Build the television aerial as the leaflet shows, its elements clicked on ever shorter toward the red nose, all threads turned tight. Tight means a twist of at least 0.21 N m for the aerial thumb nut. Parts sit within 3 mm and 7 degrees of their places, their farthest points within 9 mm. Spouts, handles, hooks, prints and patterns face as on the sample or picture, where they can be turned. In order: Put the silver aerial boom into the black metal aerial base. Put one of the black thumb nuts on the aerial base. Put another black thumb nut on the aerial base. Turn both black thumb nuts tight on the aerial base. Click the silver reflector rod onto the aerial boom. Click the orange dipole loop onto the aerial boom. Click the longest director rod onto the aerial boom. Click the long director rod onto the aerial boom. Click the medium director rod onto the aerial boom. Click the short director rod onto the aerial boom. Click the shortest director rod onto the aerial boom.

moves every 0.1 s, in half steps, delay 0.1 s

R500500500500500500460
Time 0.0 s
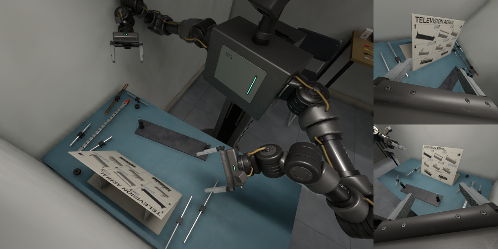C556 R442635420515543411402493480110e465642520 L523648300418557501475462589110e627625265

R507508500500500500460
R521522499500500500460e517512511
R538540499500500500460e530530514
R552558499500500500460e540554510
R561568498e552560514
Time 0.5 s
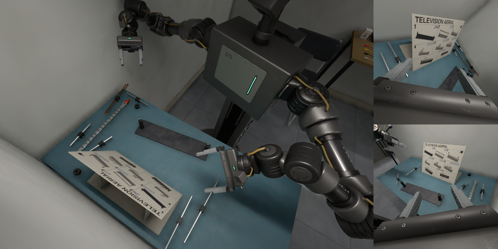C556 R449642420515543411402493480057e470648522 L523648300418557501475462589110e627625265

R565574498e560554518
R565572498e562552515
R568574499e562558507
R558566498
R549556499
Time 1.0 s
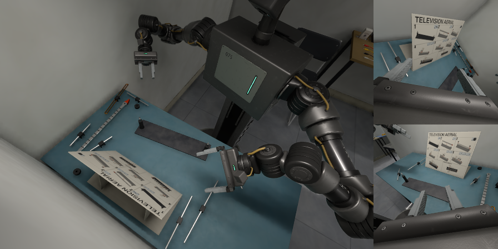C556 R463659419515542411402493481046e483660524 L523648300418557501475462589110e627625265

R531534499
R514516500
hold
hold
hold
R500494500 L500496500
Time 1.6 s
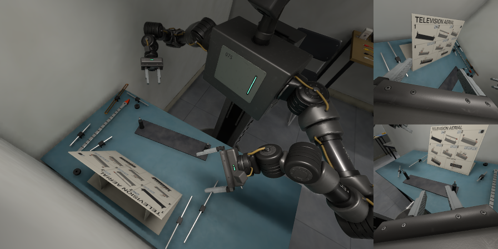C556 R469665419515542411402493480046e490666524 L523648300418557501475462589110e627626265

R500484500e500486500 L500484500e500486500
R500470500e502470499 L500470500e500470500
R500456500e502456499 L500456500e500456500
R500446500e497448499 L503446501e500448500
R500440500e494444502 L501440502e499442498
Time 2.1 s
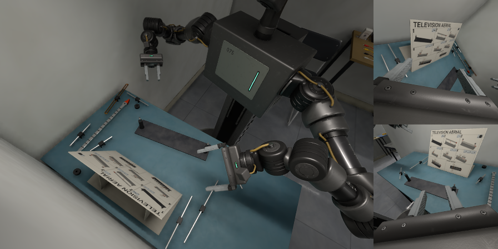C556 R469656419515542411402493480046e489658524 L523639300418557501475462589110e627617265

R500448500e497450502 L500448500e499448498
R500454500e500456500 L500454500e500454500
R500454500e500456500 L500454500e500454500
R500454500e500454500 L500454500e500454500
R503456501e500456500 L500456500e500456500
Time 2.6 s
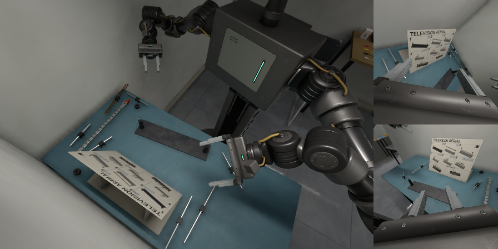C556 R469645419515543411402493480046e489648524 L523628300418557501475462589110e627607265

R500458500e503458501 L500458500e500460500
R500458500e502456499 L500458500e500458500
R500458500e502456499 L500458500e501456502
R500464500e506460498 L500464500e503462501
R500478500e506472498 L500478500e504474502
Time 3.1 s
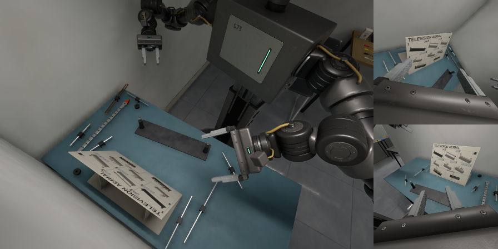C556 R469633419515542411402493480046e489635524 L523616300418557501475462589110e627594265

Le503490501
hold
R500498500 L500498500
hold
hold
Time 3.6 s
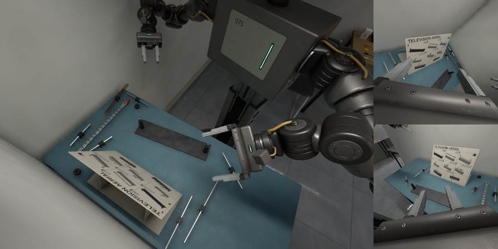C556 R469632419515542411402493480046e490633524 L523616300418557501475462589110e627593265

hold
B500500507
B500500519
L502500499 B500500535
R502498496 B500500548
L505500497 B500500559
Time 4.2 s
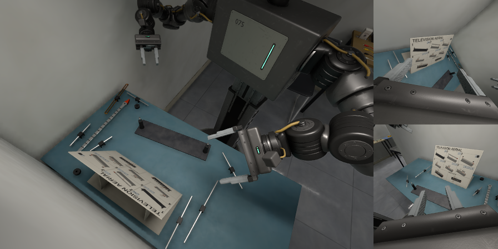C556 R469632413520542412403493475046e484633519 L529615297418557497470462588110e636593267

B500500567
R502500499 B500500571
B500500571
R500500500 B500500570
B500500566
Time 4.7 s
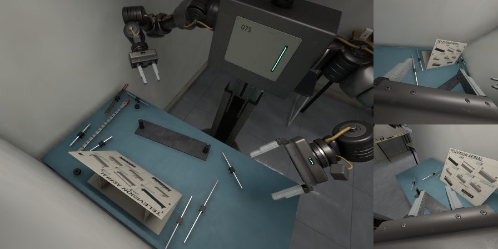C556 R475632381543542420414493450046e459633484 L565616286422557475448462576110e679593290

B500500557
B500500546
B500500533
R497500502 B500500518
L496498501
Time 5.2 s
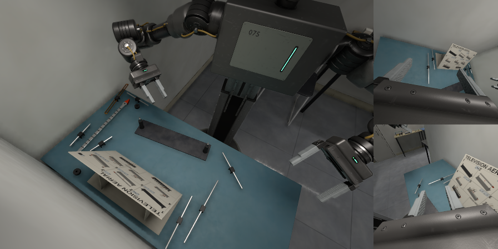C556 R484632362557543429424493435046e450633464 L589616285428557461435462566110e698593306

R497500502
hold
hold
hold
R482518505500506500488e512500518
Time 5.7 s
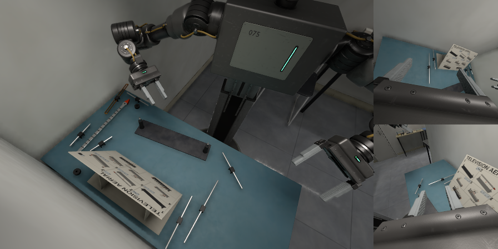C556 R483632362557542430424493435046e450633464 L589615285428557461435462566110e697593305

R457538511503514501500e522494541
R432558516503526501500e541504552
R418570520506534501500
R410576520506540501500
R410578520506542501500
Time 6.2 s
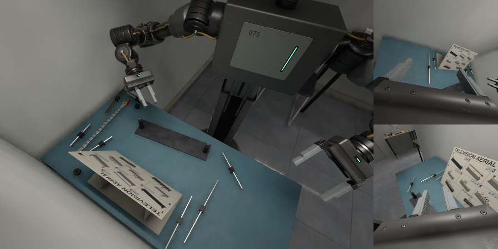C556 R471642365545544423415495447034e458635473 L589615285428557461435462566110e697593305

R410578520506542501500
R409578521507542500500
R407578522507542500500
R407578522507542500500
R407578522506542498500
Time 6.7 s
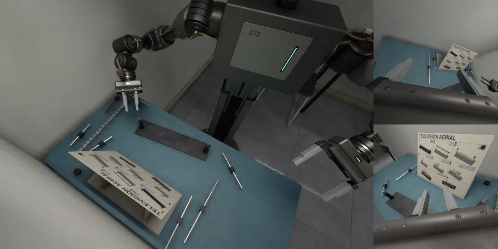C556 R446664371513549414401497483034e474644479 L589615285428557461435462566110e697593305

R407578522504542499500
R410578523504542499500
R409578526506544498500
R408576524505544497500e527538468
R408576524505542497500e521538463
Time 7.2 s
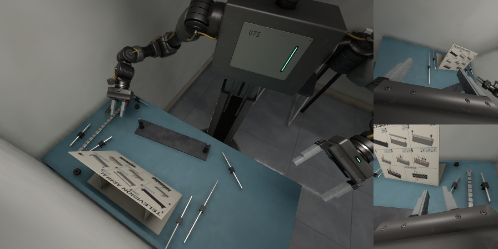C556 R426682377486552416401498515034e481650476 L589615285428557461435462566110e697593305

R408576524505540497500e513534458
R411574525503536498500e504526459
R429558520502524499500e493516467
R449540514e483506478
R473518506
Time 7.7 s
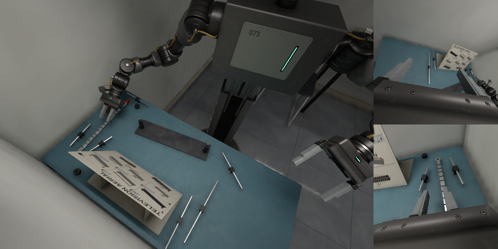C556 R404701383463555425411500545034e482657466 L589615285428557461435462566110e697593305

R489506502
hold
hold
hold
hold
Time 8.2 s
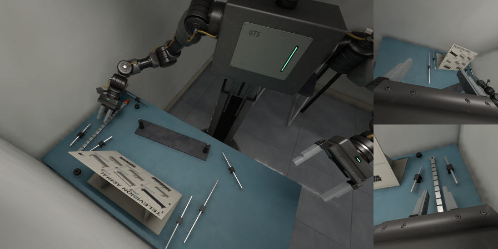C556 R401703384462555426411500545034e481657466 L589615285428557461435462566110e697593305

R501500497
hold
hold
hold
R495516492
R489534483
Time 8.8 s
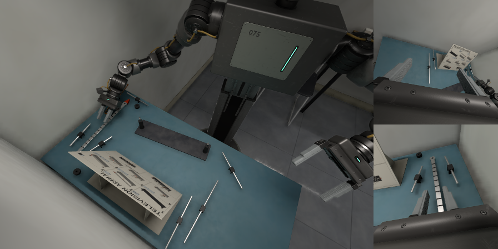C556 R401703384462555426411500545034e481658465 L589615285428557461435462566110e697593305

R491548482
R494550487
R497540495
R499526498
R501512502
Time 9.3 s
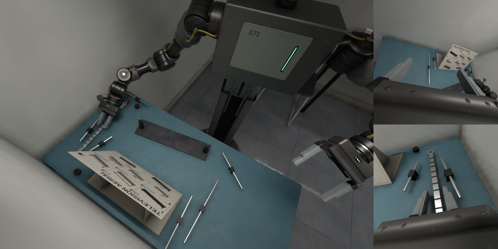C556 R400713380463555426411500545034e479659460 L589615285428557461435462566110e697593305

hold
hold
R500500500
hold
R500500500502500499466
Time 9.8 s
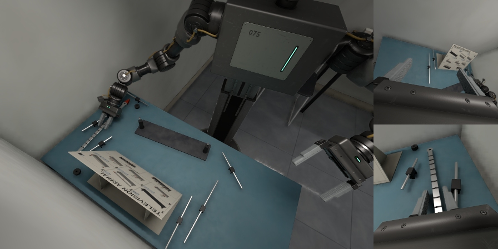C556 R400714381462555426411500545034e479660460 L589615285428557461435462566110e697593305

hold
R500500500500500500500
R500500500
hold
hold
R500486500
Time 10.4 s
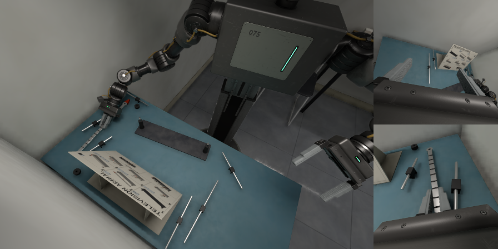C556 R400714381463556426411500545015e479660460 L589615285428557461435462566110e697593305

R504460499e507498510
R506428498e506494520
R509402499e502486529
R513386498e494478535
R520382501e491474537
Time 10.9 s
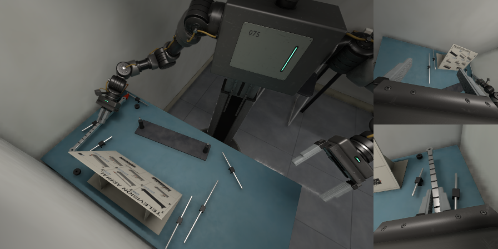C556 R401696380462556426411500545015e480657465 L589615285428557461435462566110e697593305

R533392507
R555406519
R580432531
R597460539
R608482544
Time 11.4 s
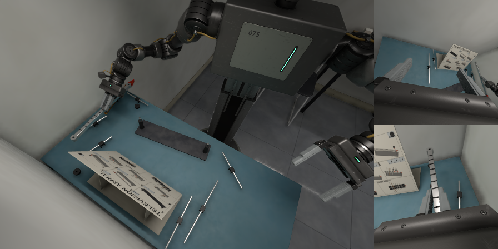C556 R417676386462556426411500545015e487652478 L589615285428557461435462566110e697593305

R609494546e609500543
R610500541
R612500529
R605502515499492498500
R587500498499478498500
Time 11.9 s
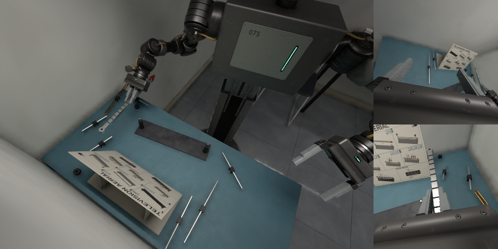C556 R442675394462556426411500545015e510651486 L589615285428557461435462566110e697593305

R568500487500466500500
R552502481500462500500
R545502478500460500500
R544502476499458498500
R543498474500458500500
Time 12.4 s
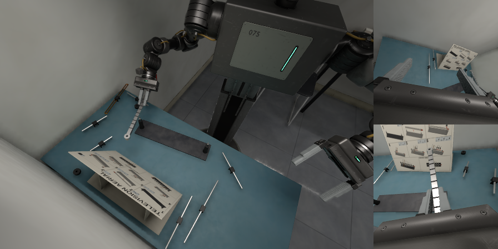C556 R458675390486556418401500517015e511647490 L589615285428557461435462566110e697593305

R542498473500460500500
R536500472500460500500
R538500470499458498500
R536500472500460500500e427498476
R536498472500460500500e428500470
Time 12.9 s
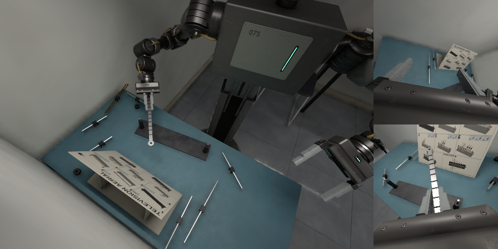C556 R468675383516555418402500481015e494644489 L589615285428557461435462566110e697593305

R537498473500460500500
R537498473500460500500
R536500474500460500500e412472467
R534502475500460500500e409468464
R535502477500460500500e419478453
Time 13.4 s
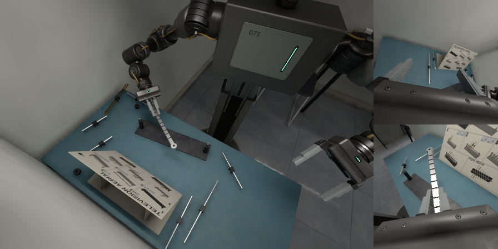C556 R477675376543555429414500448015e475642481 L589615285428557461435462566110e697593305

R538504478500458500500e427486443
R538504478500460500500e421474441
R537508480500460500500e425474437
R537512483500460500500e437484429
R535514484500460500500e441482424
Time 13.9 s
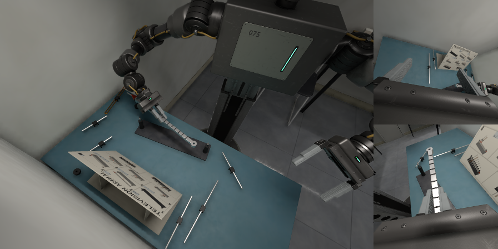C556 R487677370567555451441500419015e452636464 L589615285428557461435462566110e697593305

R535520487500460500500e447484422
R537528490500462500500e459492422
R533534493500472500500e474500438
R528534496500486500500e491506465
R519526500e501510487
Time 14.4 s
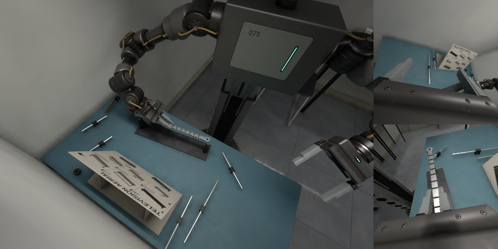C556 R496685367578555471465500406015e443634448 L589615285428557461435462566110e697593305

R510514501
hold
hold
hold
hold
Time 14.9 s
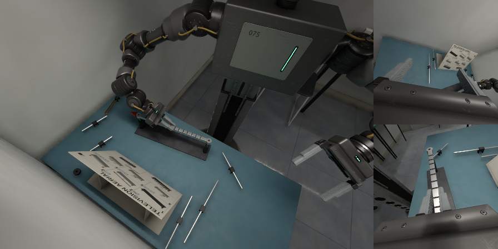C556 R497687367578555470465500407015e444635448 L589615285428557461435462566110e697593305

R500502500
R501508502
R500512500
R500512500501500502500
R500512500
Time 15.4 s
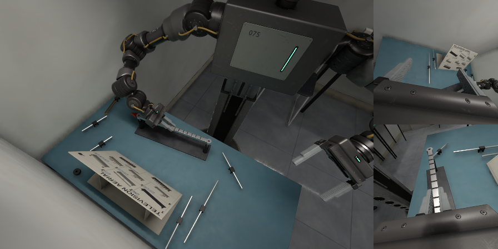C556 R497688367578555470465500407015e444636448 L589615285428557461435462566110e697593305

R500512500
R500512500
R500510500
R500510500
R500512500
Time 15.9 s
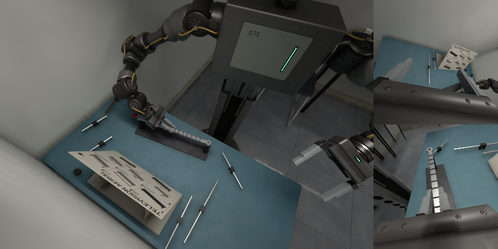C556 R497691367578556471465500406015e445637447 L589615285428557461435462566110e697593305

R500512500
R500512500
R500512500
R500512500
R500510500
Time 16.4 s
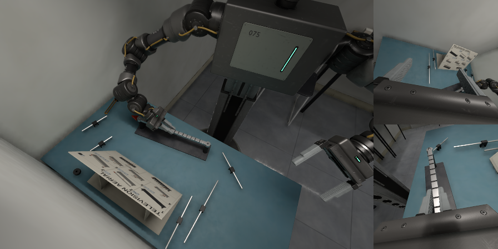C556 R497695367578556471465500406015e446639446 L589615285428557461435462566110e697593305

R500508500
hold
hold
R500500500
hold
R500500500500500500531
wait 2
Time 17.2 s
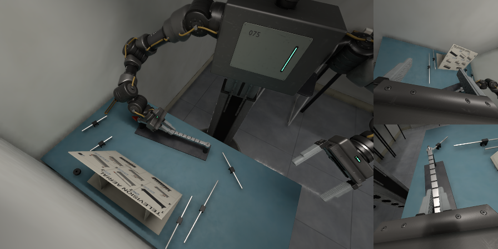C556 R497696367578556471465500406015e446639446 L589615285428557461435462566110e697593305

hold
hold
hold
R500498500
R494478499
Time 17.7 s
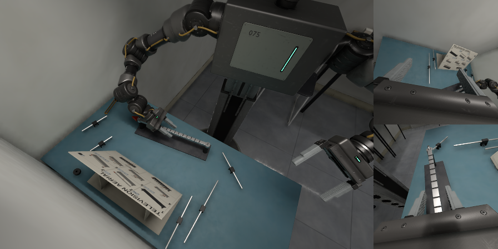C556 R497696367578556471465500406046e446639446 L589615285428557461435462566110e697593305

R488452496
R477440494501512502500
R463442491501528502500
R454454492501538502500e505470563
R448464493500542500500
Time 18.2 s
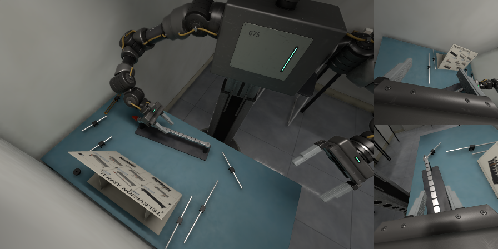C556 R490684365571557460451500413046e443631454 L589615285428557461435462566110e697593305

R445478496500542500500
R440488496501542502500
R437492495501542502500
R437496495501542502500
R437498498501542502500
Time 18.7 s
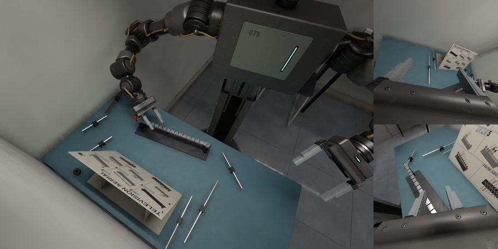C556 R476680364554558439425501434046e448629466 L589615285428557461435462566110e697593305

R438500500501542502500
R436500501501542502500
R435502499501542502500
R435502499501542502500
R436502501501542502500
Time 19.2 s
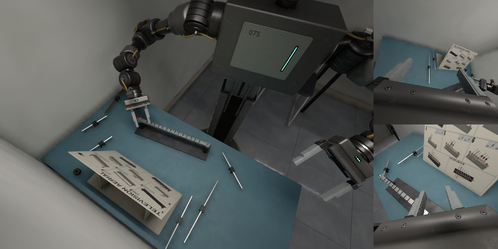C556 R458680364526559424405500468046e458632476 L589615285428557461435462566110e697593305

R437500503503542501500
R436500504503542501500e533524510
R435500502501542502500
R435500499501542502500
R435500495503542501500
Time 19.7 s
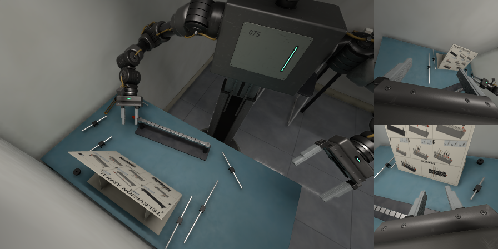C556 R442680365497561421400500504046e466637479 L589615285428557461435462566110e697593305

R435500492502542499500
R426502479502534499500
R414500463500526500500
R410498442501514502500
R415500424
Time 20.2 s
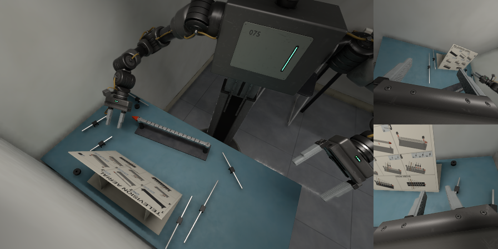C556 R425680360477561424404501529046e464641473 L589615285428557461435462566110e697593305

R419500409
R426500405e444502396
R428500404e453504392
R431504404
R431520409
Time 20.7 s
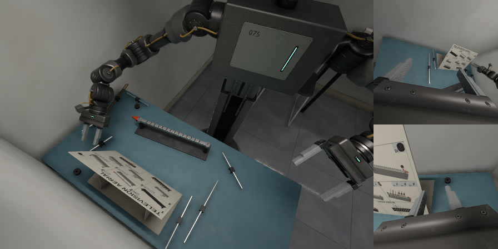C556 R403681335476562425405500530046e447641443 L589615285428557461435462566110e697593305

R432542418
R439570435
R449590455
R466586474
R480568487
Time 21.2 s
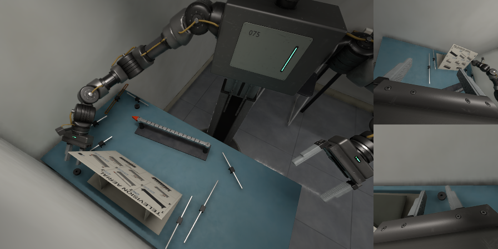C556 R389695321477562425405500530046e444642423 L589615285428557461435462566110e697593305

R491540494
R497516499
hold
hold
hold
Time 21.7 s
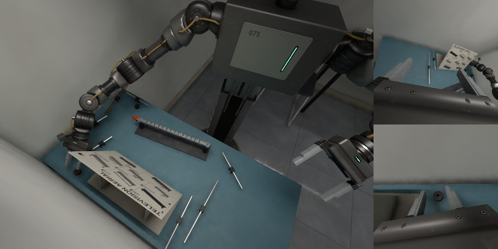C556 R387702320476562425405500530046e445642415 L589615285428557461435462566110e697593305

R498518489
R495536482
R497550481
R497550488
R499540496
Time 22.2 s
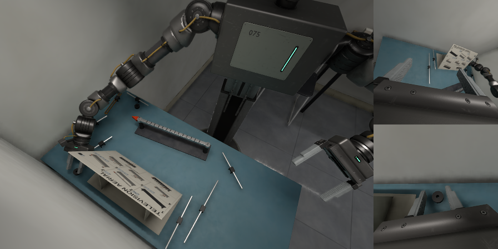C556 R387711316477562425405500530046e446642406 L589615285428557461435462566110e697593305

R498524501
R499512503
hold
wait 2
R500500500500500500460
R500500500500500500460
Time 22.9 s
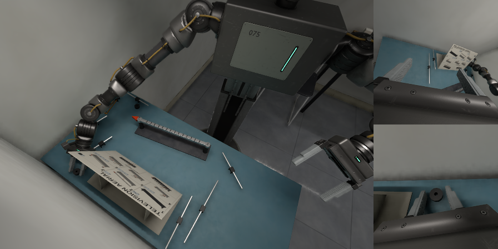C556 R386714317476562425405500530046e447642402 L589615285428557461435462566110e697593305

R500500500500500500460
R502498499500500500460
R502498499500500500469
R500500500
R499488503
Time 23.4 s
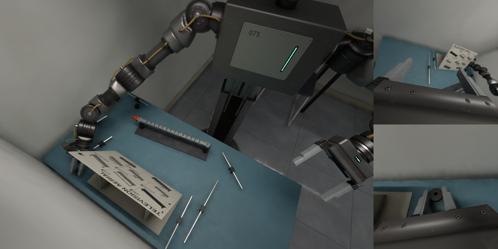C556 R386714316476562425405500530030e447642402 L589615285428557461435462566110e697593305

R502464503
R503432505500498500500
R507404507500494500500
R511390510500488500500
R515386512499486498500
